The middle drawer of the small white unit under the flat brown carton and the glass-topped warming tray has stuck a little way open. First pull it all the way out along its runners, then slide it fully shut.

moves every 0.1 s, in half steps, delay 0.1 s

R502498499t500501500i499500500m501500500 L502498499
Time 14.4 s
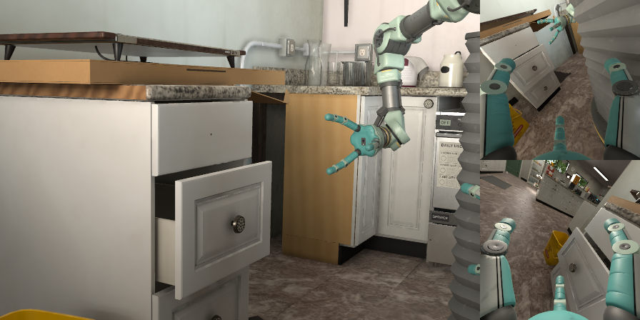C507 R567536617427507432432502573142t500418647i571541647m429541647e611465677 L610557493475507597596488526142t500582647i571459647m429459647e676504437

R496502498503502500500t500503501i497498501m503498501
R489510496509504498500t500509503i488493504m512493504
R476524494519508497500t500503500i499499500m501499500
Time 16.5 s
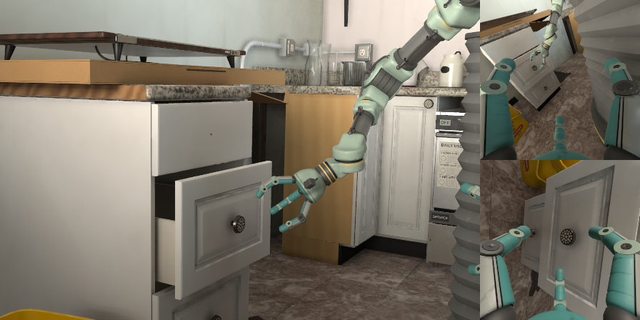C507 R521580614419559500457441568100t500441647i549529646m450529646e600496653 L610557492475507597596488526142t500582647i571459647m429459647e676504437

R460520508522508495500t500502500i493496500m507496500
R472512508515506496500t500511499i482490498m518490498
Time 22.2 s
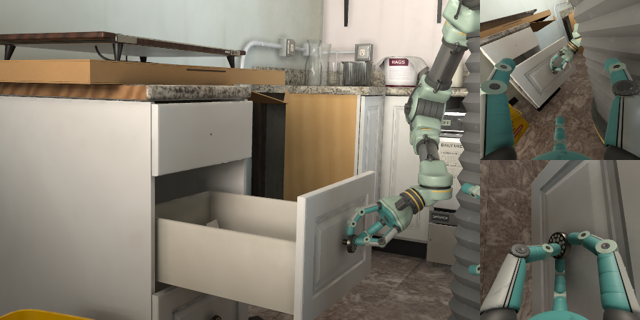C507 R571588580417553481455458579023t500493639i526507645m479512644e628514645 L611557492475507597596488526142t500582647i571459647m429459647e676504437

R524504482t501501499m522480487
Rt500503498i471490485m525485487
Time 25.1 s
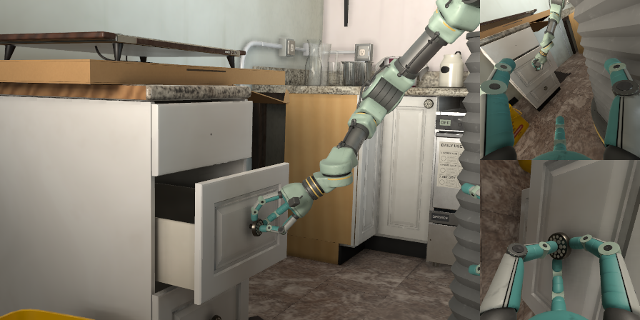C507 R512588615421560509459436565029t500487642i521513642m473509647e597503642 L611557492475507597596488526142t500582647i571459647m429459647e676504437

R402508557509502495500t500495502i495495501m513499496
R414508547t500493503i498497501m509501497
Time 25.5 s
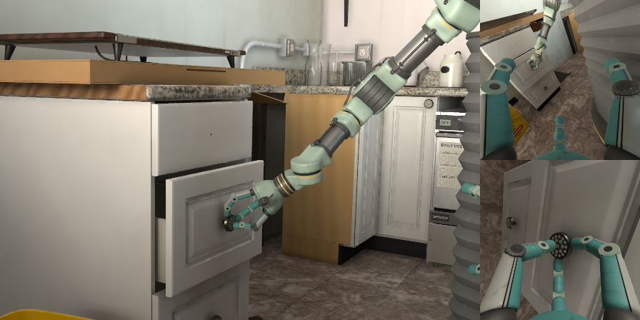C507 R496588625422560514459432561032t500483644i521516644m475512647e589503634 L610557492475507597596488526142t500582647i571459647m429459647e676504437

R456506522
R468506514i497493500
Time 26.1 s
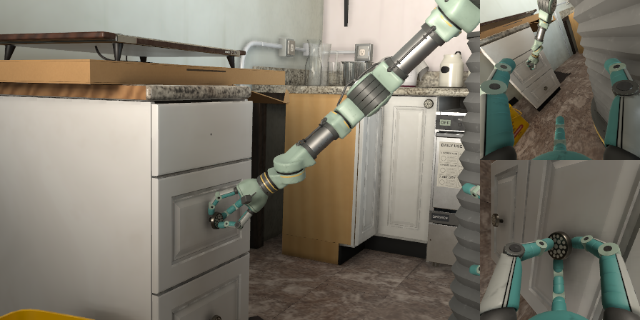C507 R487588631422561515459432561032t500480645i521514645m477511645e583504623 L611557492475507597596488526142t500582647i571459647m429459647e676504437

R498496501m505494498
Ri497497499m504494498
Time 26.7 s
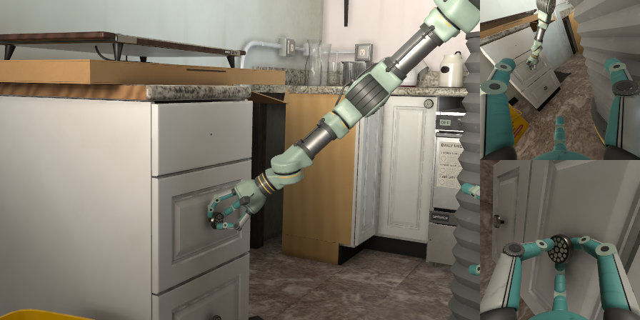C507 R486589630423562514457433561028t500480644i519513645m480512645e582504622 L610557492475507597596488526142t500582647i571459647m429459647e676504437

R502496499t500500501i501500500m499500500
R503496497t500498500i502501500m498501500
Rt500496500i503502500m497501500
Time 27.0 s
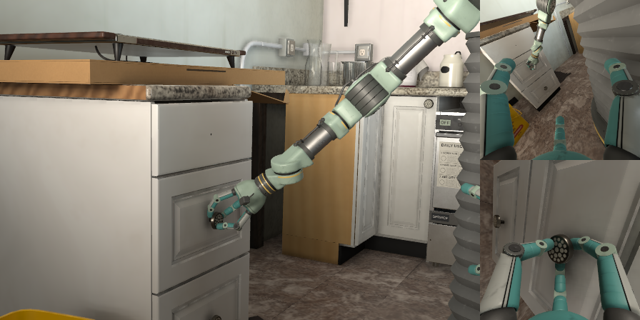C507 R486589630423562514457433561029t500480644i520513645m480512645e582504622 L610557492475507597596488526142t500582647i571459647m429459647e676504437

R506494498t500494501i504502500m496501500
R507494496t500486502i510505501m490505501
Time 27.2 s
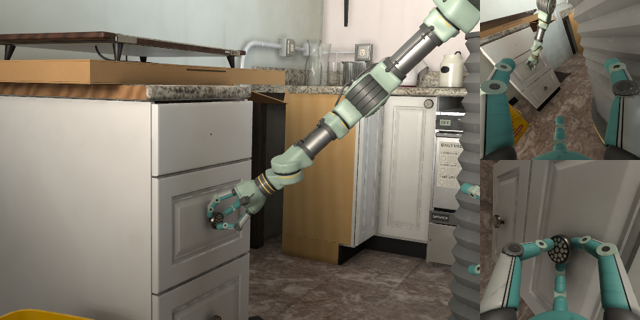C507 R486589630423562514458433561032t500479644i521514645m478513645e583504623 L610557492475507597596488526142t500582647i571459647m429459647e676504437

R509494498t500478502i517508501m481510500
R509496498t500478501i518508501m479511500
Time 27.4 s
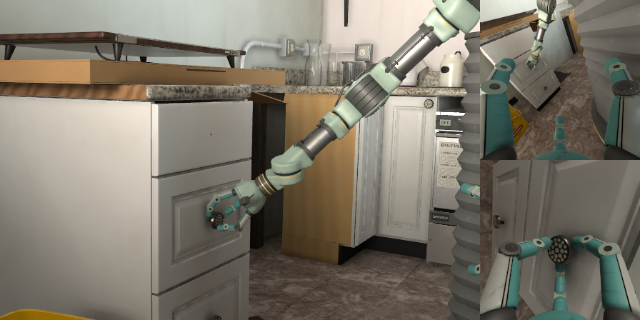C507 R486589630423562514458433561040t500474645i524516645m475515646e583504624 L610557493475507597596487526142t500582647i571459647m429459647e676504437

R507496496t500485501i514507501m487507501
R506496498i511506500m492506500
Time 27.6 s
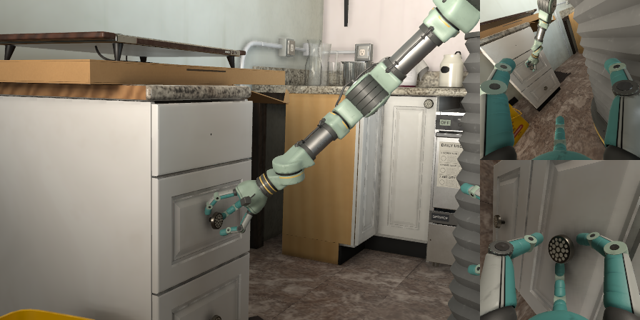C507 R487589629423562514458433561067t500458646i535520646m463520646e583504624 L610557492475507597596488526142t500582647i571459647m429459647e676504437

R506494498i508505500
Rm496504500
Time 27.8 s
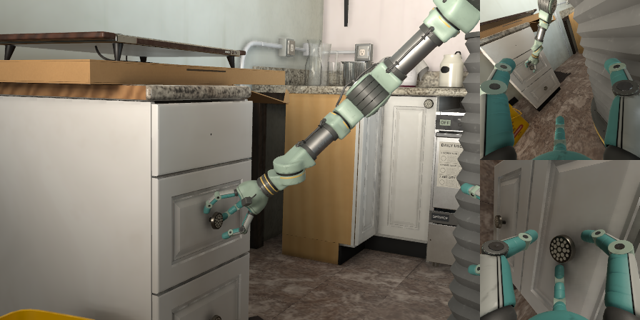C507 R488589629423562514458433561080t500452647i541523646m458523646e584504625 L610557492475507597596488526142t500582647i571459647m429459647e676504437

R513490497
R523486493m499502501
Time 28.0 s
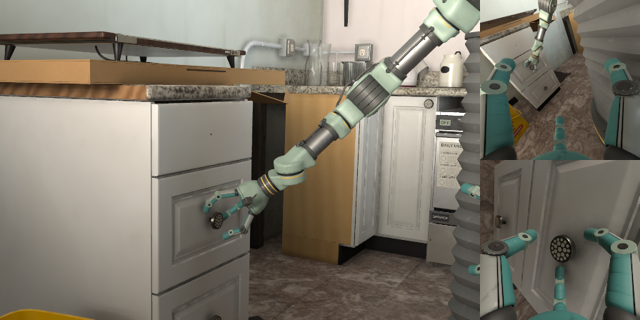C507 R488589629423562514458433561084t500451647i545525646m456525646e584504626 L610557492475507597596487526142t500582647i571459647m429459647e676504437

R539476488i500501501m500501501
R558470482i497499500m502498500
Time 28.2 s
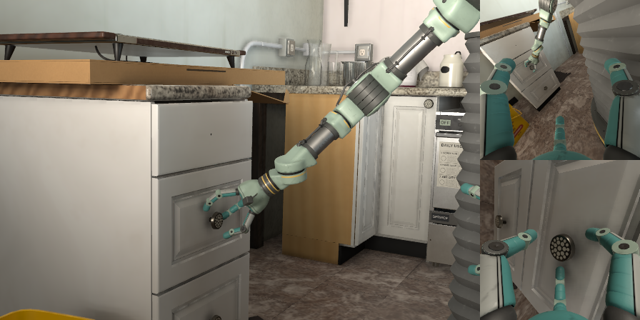C507 R489589629422561515458433561087t500451647i546526646m455527646e585503628 L610558492475507597596487526142t500582647i571459647m429459647e676504437

R574460476i496498500m503498500
R590454471
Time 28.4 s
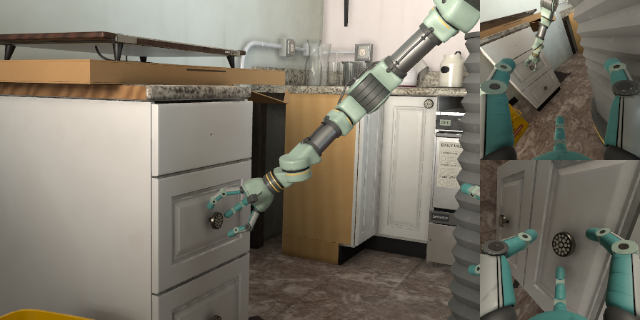C507 R492587628422561515458433561087t500451647i546527647m455527647e587502634 L610557492475507597596488526142t500582647i571459647m429459647e676504437

R590454471
R580456474
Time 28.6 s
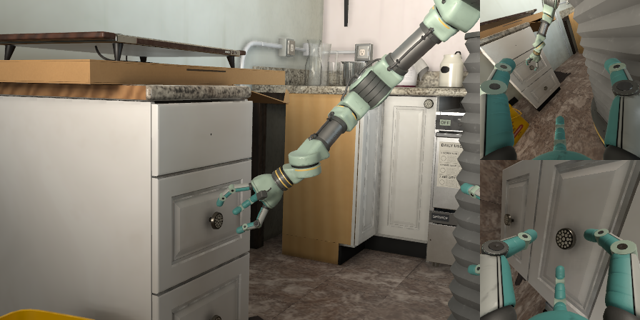C507 R499584626422561515458433561083t500451647i543525646m457525647e589499641 L610557493475507597596488526142t500582647i571459647m429459647e676504437

R557468481
hold
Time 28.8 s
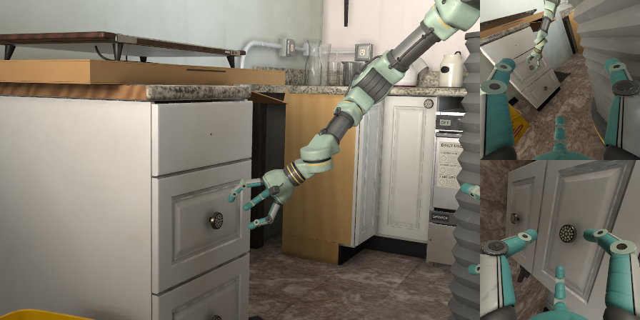C507 R506580623423562514458433561083t500451647i543525646m457525647e592496647 L610557493475507597596488526142t500582647i571459647m429459647e676504437

hold
hold
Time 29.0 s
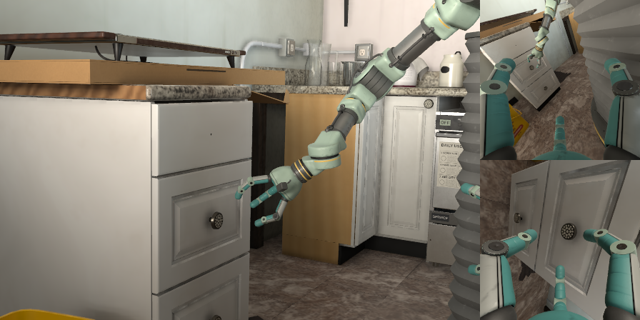C507 R509578622422562514458433561083t500451647i543525646m457525647e593495649 L610557493475507597596488526142t500582647i571459647m429459647e676504437

hold
hold
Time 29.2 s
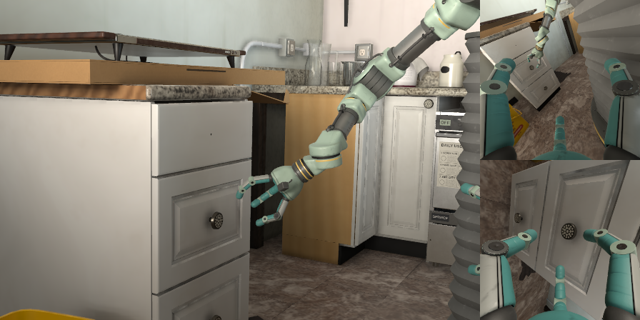C507 R509578622422562514458433561083t500451647i543525646m457525647e593494649 L610557492475507597596487526142t500582647i571459647m429459647e676504437

hold
hold
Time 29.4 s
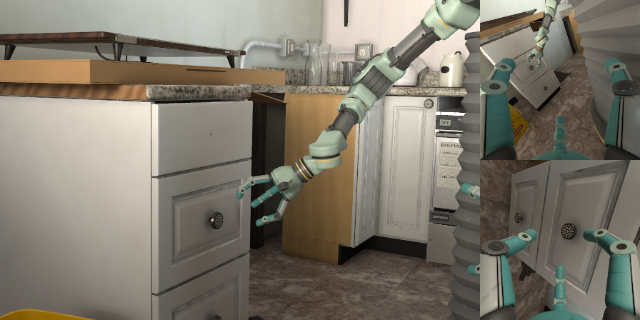C507 R509578622422562514458433561083t500451647i543525646m457525647e593494649 L610557493475507597596488526142t500582647i571459647m429459647e676504437

hold
hold
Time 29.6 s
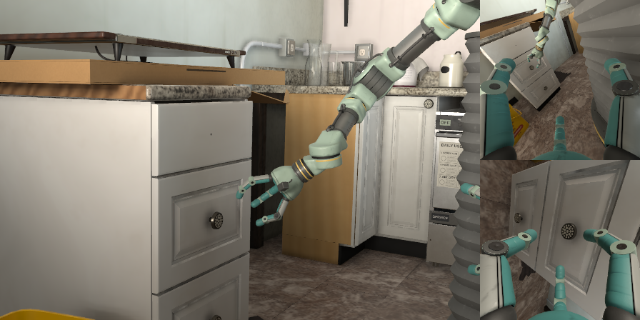C507 R509578622422562514458433561083t500451647i543525646m457525647e593494649 L610557493475507597596488526142t500582647i571459647m429459647e676504437

hold
hold
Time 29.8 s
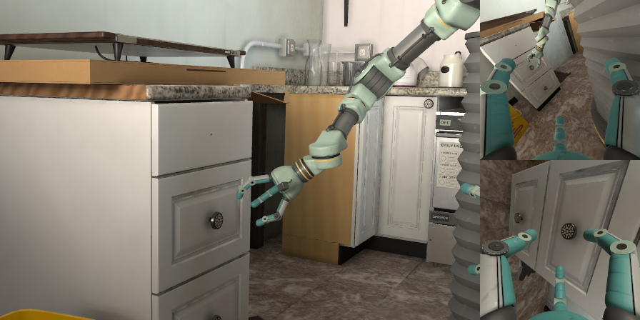C507 R509578622422562514458433561083t500451647i543525646m457525647e593494649 L610557493475507597596488526142t500582647i571459647m429459647e676504437

done
